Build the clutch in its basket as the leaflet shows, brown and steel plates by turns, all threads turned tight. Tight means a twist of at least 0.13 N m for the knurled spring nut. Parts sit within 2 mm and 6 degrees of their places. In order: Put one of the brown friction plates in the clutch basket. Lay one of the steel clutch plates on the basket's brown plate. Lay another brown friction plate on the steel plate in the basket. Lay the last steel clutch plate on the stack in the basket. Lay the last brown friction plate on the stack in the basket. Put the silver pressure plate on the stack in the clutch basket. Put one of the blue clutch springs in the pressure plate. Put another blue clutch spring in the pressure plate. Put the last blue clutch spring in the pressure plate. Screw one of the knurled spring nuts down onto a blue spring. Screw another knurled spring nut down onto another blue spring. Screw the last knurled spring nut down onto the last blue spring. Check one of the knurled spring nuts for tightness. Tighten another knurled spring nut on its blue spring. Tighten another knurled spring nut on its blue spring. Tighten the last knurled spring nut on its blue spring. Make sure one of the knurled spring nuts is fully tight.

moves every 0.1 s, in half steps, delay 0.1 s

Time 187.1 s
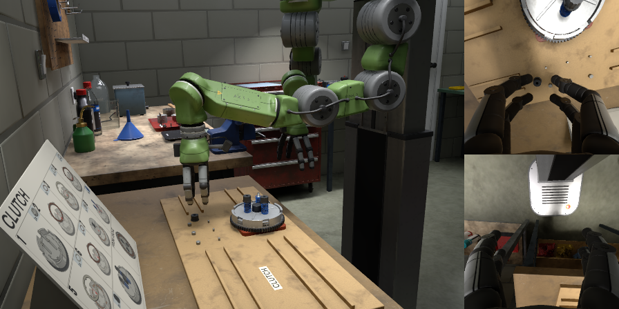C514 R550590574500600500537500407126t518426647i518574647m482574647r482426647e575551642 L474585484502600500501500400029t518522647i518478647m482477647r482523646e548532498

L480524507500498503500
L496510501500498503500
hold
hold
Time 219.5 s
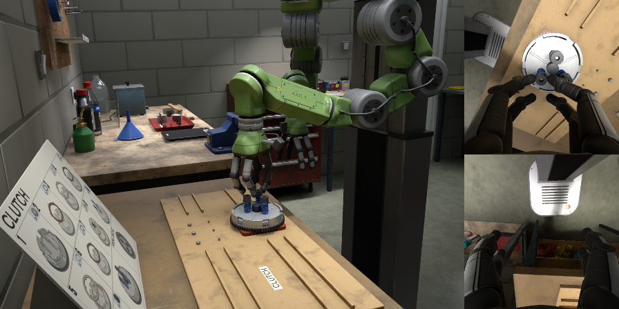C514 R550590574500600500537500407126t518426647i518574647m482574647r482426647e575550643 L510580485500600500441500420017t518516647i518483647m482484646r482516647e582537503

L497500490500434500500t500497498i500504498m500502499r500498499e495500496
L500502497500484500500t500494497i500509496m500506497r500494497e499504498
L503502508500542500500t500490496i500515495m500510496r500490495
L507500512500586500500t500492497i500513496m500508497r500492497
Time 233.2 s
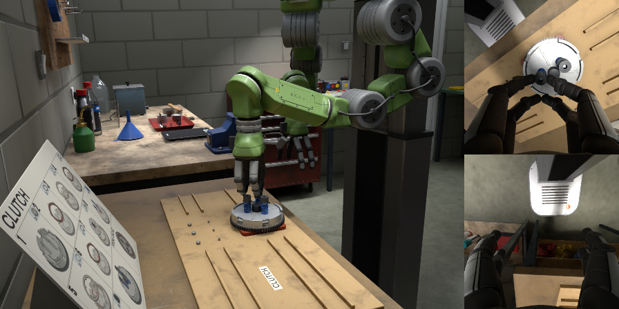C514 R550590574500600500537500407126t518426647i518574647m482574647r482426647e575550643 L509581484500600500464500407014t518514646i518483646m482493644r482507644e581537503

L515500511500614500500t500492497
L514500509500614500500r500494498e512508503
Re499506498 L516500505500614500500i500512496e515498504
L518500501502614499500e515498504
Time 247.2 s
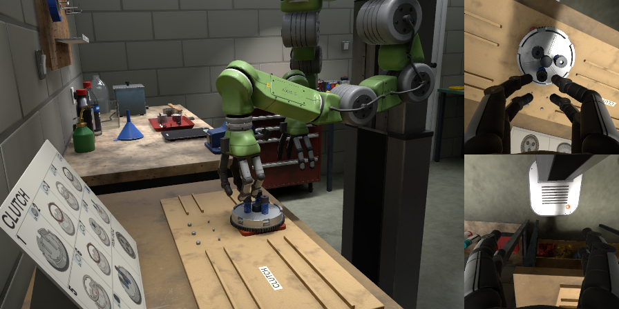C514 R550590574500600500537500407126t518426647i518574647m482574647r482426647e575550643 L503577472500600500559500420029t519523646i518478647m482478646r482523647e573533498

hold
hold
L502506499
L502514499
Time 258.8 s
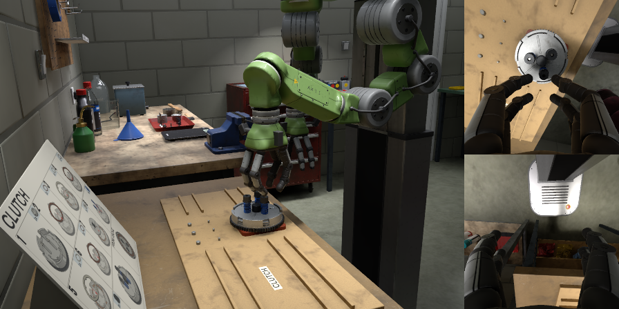C514 R550590574500600500537500407126t518426647i518574647m482574647r482426647e575550643 L518574469500600500577500564029t519523647i518478647m482478647r482523647e584536501

L510516507500440500500e512506506
L505510504500466500500e505504504
L501504502500486500500e500502500
hold
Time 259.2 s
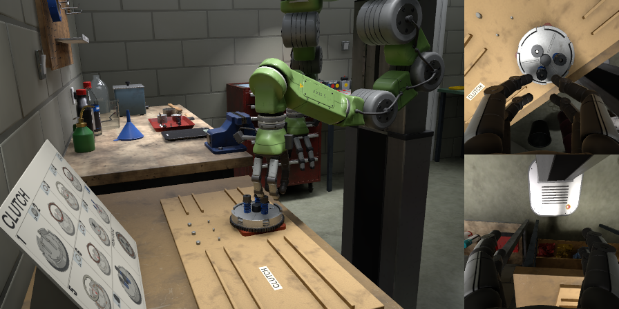C514 R550590574500600500537500407126t518426647i518574647m482574647r482426647e575550643 L520577470499600500542500591029t519523647i518478647m482478647r482523647e587537502

hold
L500508500500500500500
L498518501
L500520503
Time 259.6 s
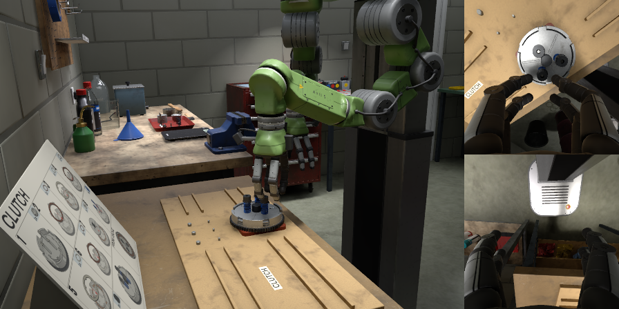C514 R550590574500600500537500407126t518426647i518574647m482574647r482426647e575550643 L520578470500600500540500592029t519523647i518478647m482478647r482523647e587537502

L500516503t500497500i500503500m500503500r500497500
L500508500t500494500i500505500m500505500r500495500
L500504500500502500500i500505500
Lt500494500i500506500m500505500r500495500
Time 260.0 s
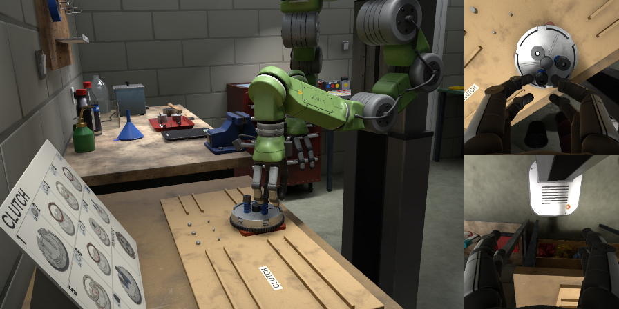C514 R550590574500600500537500407126t518426647i518574647m482574647r482426647e575551643 L520581471500600500540500592024t519520647i518480647m482480647r482521647e587539502

L502500499500502500500t500494500i500506500m500505500r500495500
L502500499t500499500i500506500m500505500r500495500
L502500499500502500500i500500499m500505500r500495500
Li500500499m500505500r500495500
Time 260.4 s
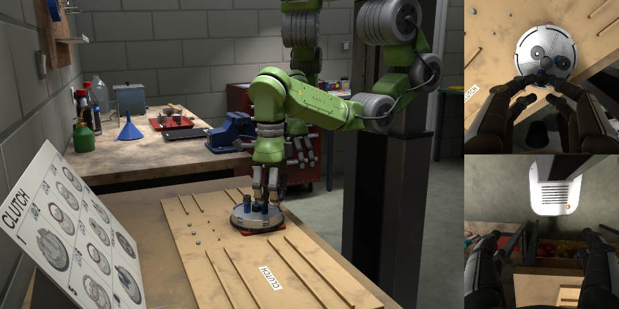C514 R550590574500600500537500407126t518426647i518574647m482574647r482426647e575550643 L520581471500600500541500591016t519516648i518484648m482485647r482515647e587539502

L500502500500504500500t500493498i500509497m500506498r500494498
L500500500500510500500t500484494i500522491m500517492r500483492
L500500497500516500500t500476489i500533483m500526484r500474484
L499500496500522500500t500475487i500536480m500525484r500475484
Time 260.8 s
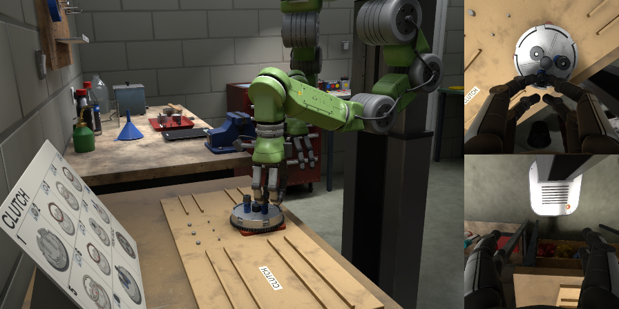C514 R550590574500600500537500407126t518426647i518574647m482574647r482426647e575551643 L520582471500600500544500590014t519515647i518485647m482493645r482507645e587540502

L499500496500526500500t500475487m500524485r500476485
L499500496500528500500
L499500496500528500500
L498500497500528500500
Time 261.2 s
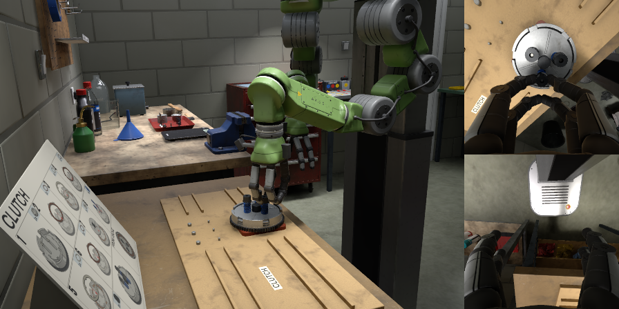C514 R550590574500600500537500407126t518426647i518574647m482574647r482426647e575550643 L519582470500600500559500581012t519514647i518486646m482495643r482505643e586540502

L498500497500528500500
L498498497500528500500e499496498
L498498497500528500500
L498500497500528500500
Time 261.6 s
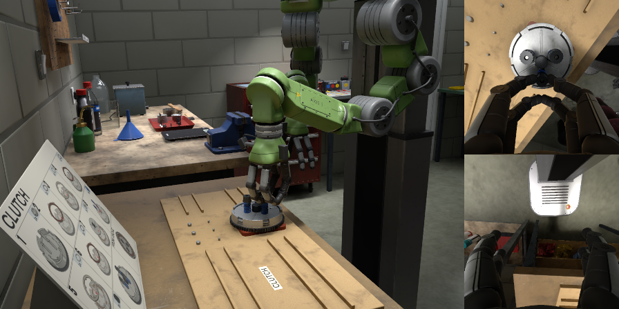C514 R550590574500600500537500407126t518426647i518574647m482574647r482426647e575550643 L519582469500600500574500567012t519514647i518486647m482495643r482505643e585541501

L498500497500528500500
L496498498498528501500
L496498498498526501500e500498500
L499500498500518500500
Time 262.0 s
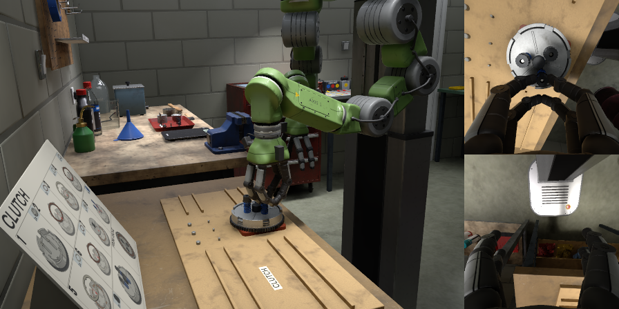C514 R550590574500600500537500407126t518426647i518574647m482574647r482426647e575550643 L518582469500600500586500552012t519514647i518486646m482495643r482505643e584541501

hold
hold
Lt499481491i501527487m500518490r500482490
Lt500493498i500510497m500507497r500493497
Lt500501500i500499500m500499500r500501500
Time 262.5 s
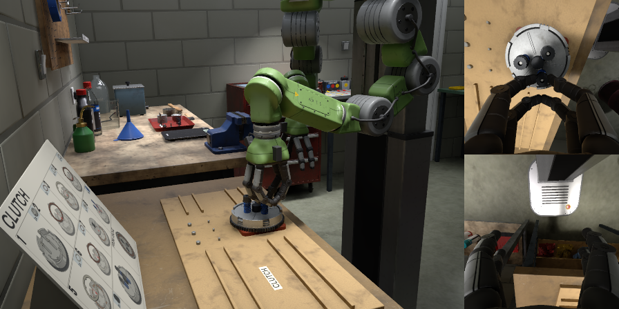C514 R550590574500600500537500407126t518426647i518574647m482574647r482426647e575550643 L518582468500600500589500545014t519515647i518485647m482495644r482506644e584540501

Lt500501500i500499500m500499500r500501500
L500500500t500502500i500499500m500499500r500501500
Lt500502500i500498500m500498500r500502500
Lt500505499i500495499m500493500r500507500
Lt499505499i500494499m500490501r500510501
Lt499503499i500496499m500489502r500510502
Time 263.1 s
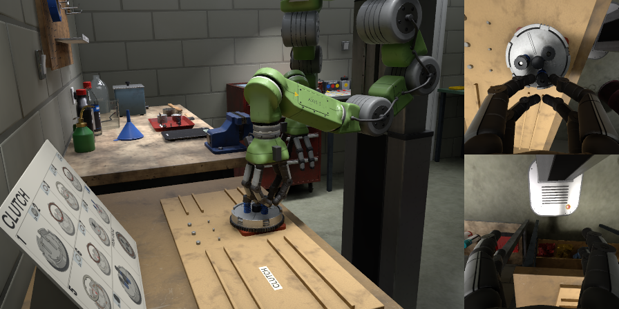C514 R550590574500600500537500407126t518426647i518574647m482574647r482426647e575550643 L518582468500600500589500545022t520520647i518481647m482490644r482511644e584540501

Li500499500m500492502r500508502
Lm500495502r500505502
Lm500497501
hold
Lr500501500
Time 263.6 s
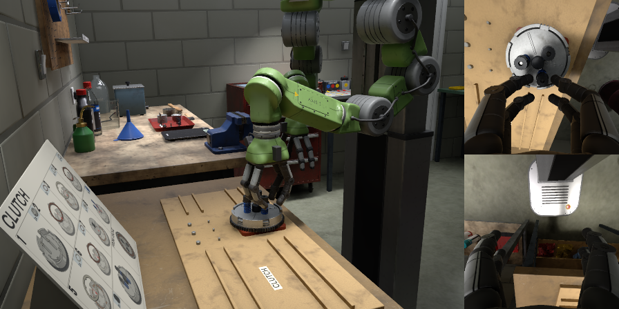C514 R550590574500600500537500407126t518426647i518574647m482574647r482426647e575550643 L518582468500600500589500545026t519522646i518479646m482479646r482520647e584540501

hold
L503500500500494500500
L508498504500462500500
L513496508500426500500
L513496511501406502500e516488508
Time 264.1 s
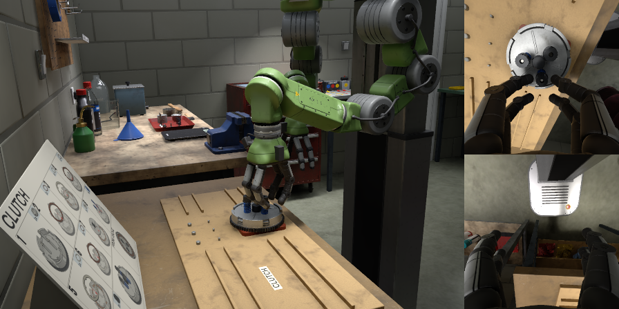C514 R550590574500600500537500407126t518426647i518574647m482574647r482426647e575550643 L519582469500600500580500559026t519522646i518479646m482479646r482521646e585540501

L511498512500408500500t500498500i500502500m500502500r500498500e513496508
L506498508500442500500t500496500i500504500m500504500r500495500e508500504
L501500502500478500500i500504500m500504500e504498502
Lt500496500i500504500m500504500r500495500
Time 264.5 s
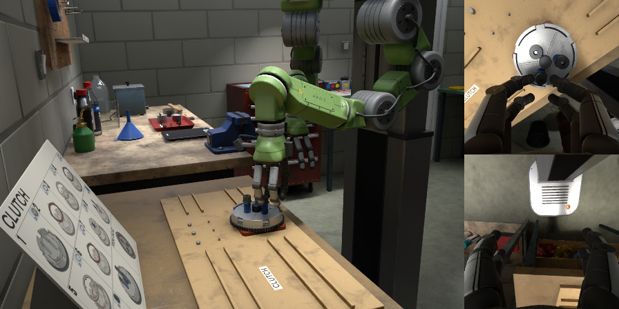C514 R550590574500600500537500407126t518426647i518574647m482574647r482426647e575550643 L520581471500600500541500591022t519519646i518481646m482481646r482519646e588538502

Lt500496500i500505500m500504500r500495500
L500500500500502500500t500496500m500504500r500495500
Lt500501500i500499500m500504500r500495500
L501500502500502500500i500499500m500505500r500496500
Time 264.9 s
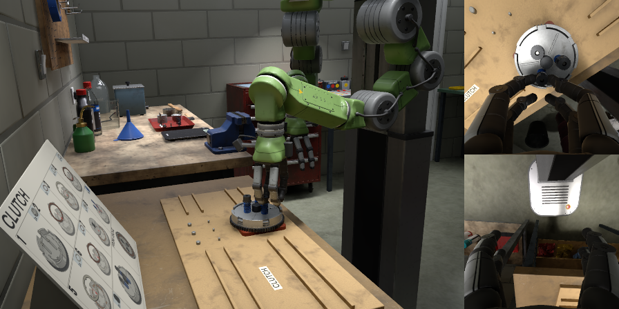C514 R550590574500600500537500407126t518426647i518574647m482574647r482426647e575550643 L520581471500600500541500591016t519516647i518484647m482486646r482513647e587538502

L500502500500504500500t500499500i500502499m500502500r500499500
L502502499500510500500t500490497i500515495m500511495r500489495
L500500497500516500500t500481492i500527487m500522488r500477487
L500500497500522500500t500476488i500534481m500529482r500470481
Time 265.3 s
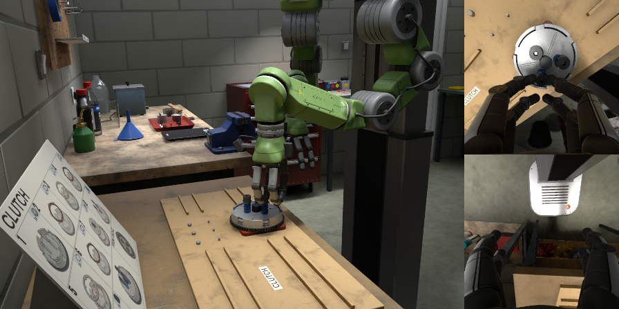C514 R550590574500600500537500407126t518426647i518574647m482574647r482426647e575550643 L520582470500600500545500589014t519515646i518484646m482493644r482506645e587538502

L500498497500524500500m500524485r500475484
L499498498500526500500i500534482m500524486
L498498497500524500500
L499498498500516500500
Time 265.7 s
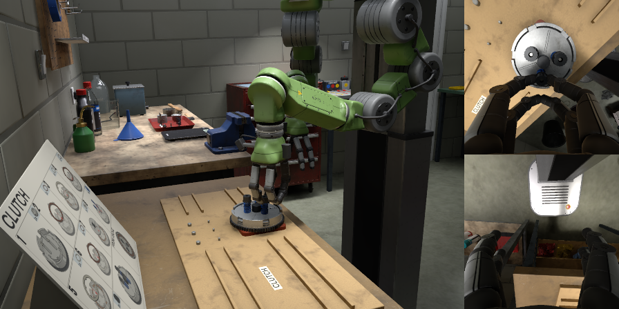C514 R550590574500600500537500407126t518426647i518574647m482574647r482426647e575550643 L520582470500600500560500580012t519514646i518485646m482494643r482504643e587539502

hold
hold
L500498500500512500500
L499498498500524500500
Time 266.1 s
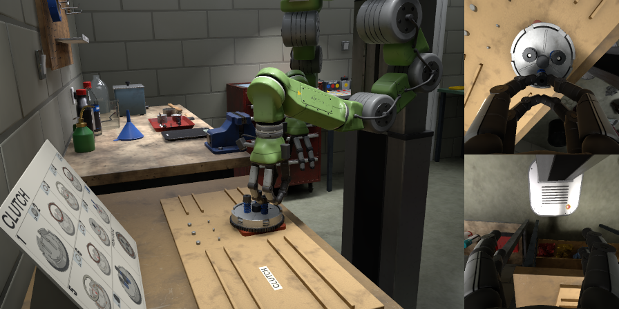C514 R550590574500600500537500407126t518426647i518574647m482574647r482426647e575550643 L519582470500600500564500577012t519514646i518485646m482494643r482504643e586539502

L498500497501530502500
L498498497501528502500
L499498498500518500500
hold
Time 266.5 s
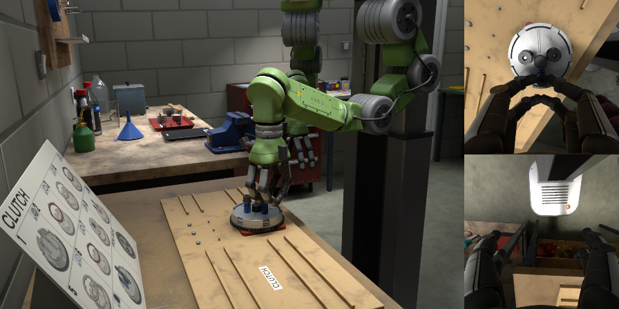C514 R550590574500600500537500407126t518426647i518574647m482574647r482426647e575550643 L519582469500600500577500564012t519514646i518485646m482494643r482504643e586540501

hold
L500498500500512500500
L499498498500524500500
L496498498500530500500
